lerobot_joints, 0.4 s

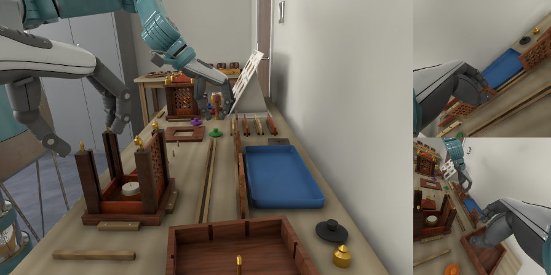R joints 63 78 -64 124 95 -36 2, 423 -206 1058, 2 36 -93, 74 62 26, 47, tips 15 16 124, 24 78 126, 6 78 126. L joints 106 32 -121 104 48 -58 95, 552 147 979, 5 0 -100, -100 -4 -5, 16, tips 15 -31 124, 23 -63 125, 7 -62 125. Torso joints 356. Base. Camera 590 -494 1153, -9 94 -34, 100 8 -5
{"right_j1.pos": 62.9, "right_j2.pos": 77.6, "right_j3.pos": -64.0, "right_j4.pos": 124.5, "right_j5.pos": 94.5, "right_j6.pos": -36.4, "right_j7.pos": 1.8, "right_grip.pos": 49, "right_thumb_x.pos": 14.9, "right_thumb_y.pos": 16.2, "right_thumb_z.pos": 124.1, "right_index_x.pos": 24.0, "right_index_y.pos": 78.0, "right_index_z.pos": 125.6, "right_middle_x.pos": 6.3, "right_middle_y.pos": 78.0, "right_middle_z.pos": 125.6, "left_j1.pos": 106.1, "left_j2.pos": 32.0, "left_j3.pos": -121.1, "left_j4.pos": 104.0, "left_j5.pos": 47.8, "left_j6.pos": -58.1, "left_j7.pos": 94.5, "left_grip.pos": 17, "left_thumb_x.pos": 15.4, "left_thumb_y.pos": -31.1, "left_thumb_z.pos": 124.0, "left_index_x.pos": 23.4, "left_index_y.pos": -62.6, "left_index_z.pos": 125.2, "left_middle_x.pos": 6.8, "left_middle_y.pos": -62.2, "left_middle_z.pos": 125.2, "t1.pos": 355.5, "forward.pos": 0.0, "left.pos": 0.0, "turn_left.pos": 0.0}

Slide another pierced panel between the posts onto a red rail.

{"right_j1.pos": 62.8, "right_j2.pos": 77.6, "right_j3.pos": -64.0, "right_j4.pos": 124.4, "right_j5.pos": 94.6, "right_j6.pos": -36.3, "right_j7.pos": 1.6, "right_grip.pos": 49, "right_thumb_x.pos": 15.0, "right_thumb_y.pos": 15.9, "right_thumb_z.pos": 124.1, "right_index_x.pos": 24.0, "right_index_y.pos": 78.5, "right_index_z.pos": 125.5, "right_middle_x.pos": 6.3, "right_middle_y.pos": 78.5, "right_middle_z.pos": 125.6, "left_j1.pos": 104.9, "left_j2.pos": 35.6, "left_j3.pos": -124.2, "left_j4.pos": 91.1, "left_j5.pos": 52.4, "left_j6.pos": -43.8, "left_j7.pos": 80.5, "left_grip.pos": 17, "left_thumb_x.pos": 15.7, "left_thumb_y.pos": -30.5, "left_thumb_z.pos": 124.3, "left_index_x.pos": 23.4, "left_index_y.pos": -62.4, "left_index_z.pos": 125.2, "left_middle_x.pos": 6.8, "left_middle_y.pos": -62.9, "left_middle_z.pos": 125.0, "t1.pos": 356.3, "forward.pos": -0.1, "left.pos": 0.1, "turn_left.pos": 0.0}
